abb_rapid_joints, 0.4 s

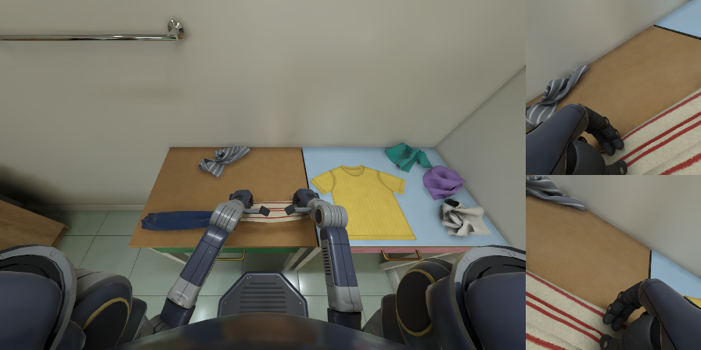R joints 26 -14 -27 111 2 -58 1, 413 -136 798, 6 16 -99, 100 -1 6, 11, tips 15 34 124, 23 61 125, 7 60 125, -10 40 66, -21 39 60. L joints -8 -8 -18 108 -14 -61 31, 407 55 798, 5 -15 -99, -100 -1 -5, 12, tips 15 -33 124, 23 -60 125, 7 -60 125, -10 -41 66, -21 -39 60. Torso joints 597. Base. Head 0 54. Camera 103 0 1448, 58 0 -81, 0 -100 0
T_ROB_R: MoveAbsJ [26.1,-14.5,-27.2,111.2,2.1,-58.0,0.7], vmax, fine, tool0;
T_ROB_R: g_MoveTo 10.8;
T_ROB_R: Set_thumb [15.1,34.4,124.3];
T_ROB_R: Set_index [23.5,60.5,125.0];
T_ROB_R: Set_middle [6.5,60.0,125.2];
T_ROB_R: Set_ring [-9.6,40.0,65.8];
T_ROB_R: Set_little [-21.3,39.4,59.9];
T_ROB_L: MoveAbsJ [-8.4,-8.5,-17.9,107.9,-14.3,-60.6,31.2], vmax, fine, tool0;
T_ROB_L: g_MoveTo 12.1;
T_ROB_L: Set_thumb [15.2,-33.2,124.0];
T_ROB_L: Set_index [23.3,-60.2,125.0];
T_ROB_L: Set_middle [6.8,-60.4,125.1];
T_ROB_L: Set_ring [-10.0,-40.5,66.0];
T_ROB_L: Set_little [-21.3,-39.5,59.5];
Set_torso [596.5];
Set_base [0.0,0.0,0.0];
Set_head [0.1,54.5];

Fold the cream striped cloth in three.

T_ROB_R: MoveAbsJ [26.0,-15.2,-27.0,111.3,2.0,-57.5,0.5], vmax, fine, tool0;
T_ROB_R: g_MoveTo 42.8;
T_ROB_R: Set_thumb [15.2,14.3,124.3];
T_ROB_R: Set_index [23.5,71.5,125.0];
T_ROB_R: Set_middle [5.4,76.7,125.2];
T_ROB_R: Set_ring [-9.7,40.0,65.9];
T_ROB_R: Set_little [-21.1,39.5,60.0];
T_ROB_L: MoveAbsJ [-8.5,-9.1,-17.9,108.0,-14.5,-60.3,31.4], vmax, fine, tool0;
T_ROB_L: g_MoveTo 40.5;
T_ROB_L: Set_thumb [15.2,-16.9,124.9];
T_ROB_L: Set_index [23.3,-72.2,126.0];
T_ROB_L: Set_middle [5.8,-76.2,125.0];
T_ROB_L: Set_ring [-10.0,-40.6,66.1];
T_ROB_L: Set_little [-21.1,-39.5,59.6];
Set_base [0.0,0.1,0.0];
Set_head [0.0,54.5];
